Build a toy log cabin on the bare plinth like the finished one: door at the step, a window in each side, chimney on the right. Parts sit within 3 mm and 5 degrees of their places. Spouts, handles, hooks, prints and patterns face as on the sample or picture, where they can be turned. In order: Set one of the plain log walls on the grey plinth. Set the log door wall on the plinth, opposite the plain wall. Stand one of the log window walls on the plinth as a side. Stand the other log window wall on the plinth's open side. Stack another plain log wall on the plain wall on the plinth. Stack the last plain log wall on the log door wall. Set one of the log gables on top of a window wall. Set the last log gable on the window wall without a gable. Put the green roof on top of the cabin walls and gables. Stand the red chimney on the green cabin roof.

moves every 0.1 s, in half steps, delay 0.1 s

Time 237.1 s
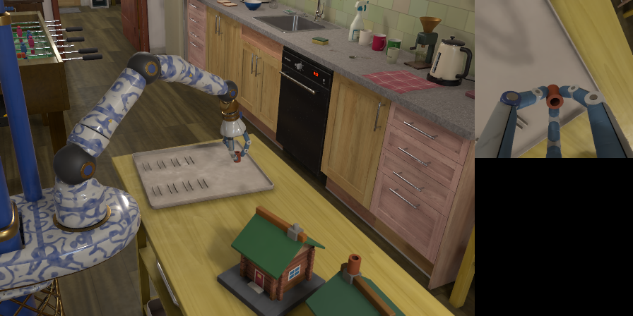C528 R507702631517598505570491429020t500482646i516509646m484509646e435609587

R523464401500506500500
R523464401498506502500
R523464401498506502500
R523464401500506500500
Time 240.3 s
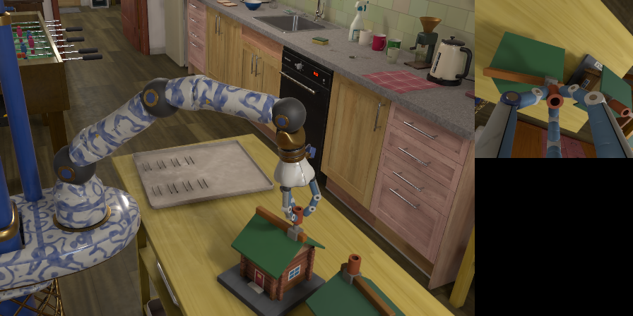C528 R541661483517599499545492411020t500482646i516509646m484509646e458605520

R503516505497500503500
R503520503499500504500
R500518500
R498516500
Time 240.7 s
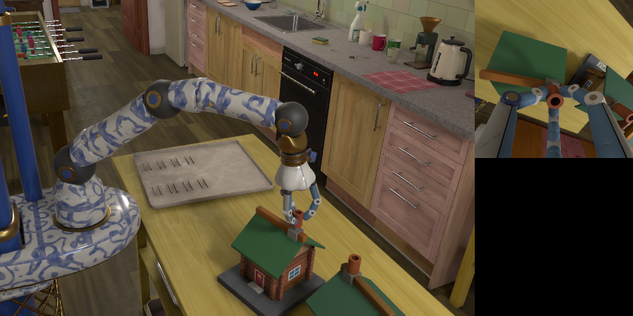C528 R542664484515599498545492411020t500482646i516509646m484509646e459607521

R500516500
hold
R500502500
hold
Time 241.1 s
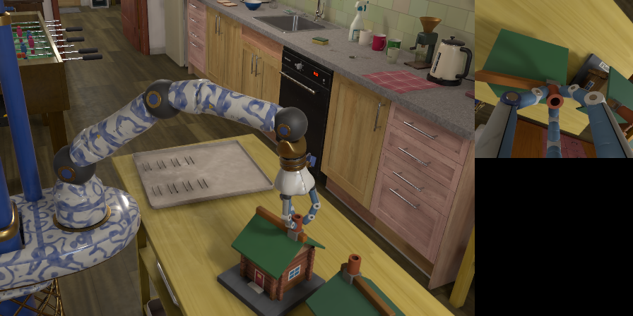C528 R542667484515599498546492411020t500482646i516509646m484509646e459607521

hold
Rt500503499i496498498m505498498
Rt500501500i499500500m501500500
Rt500499500i501500500m499500500
Rt500498500i501501500m499500500
Rt500497500i502501500m498501500
Rt500497500i502502500m498501500
Rt500492500i507504500m492504500
Rm494504500
hold
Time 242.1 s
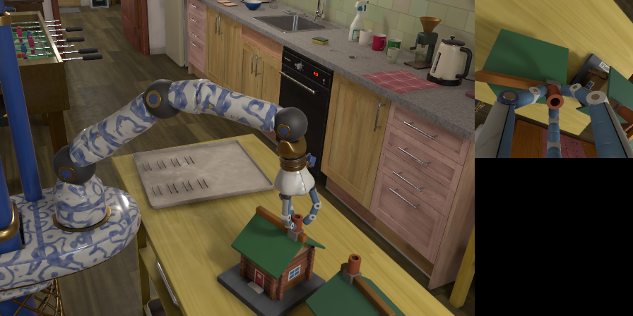C528 R542667484515599498546492411029t500477646i519511647m480511646e459607521

Ri503502500
hold
Rm499500500
R500490500
R500472500
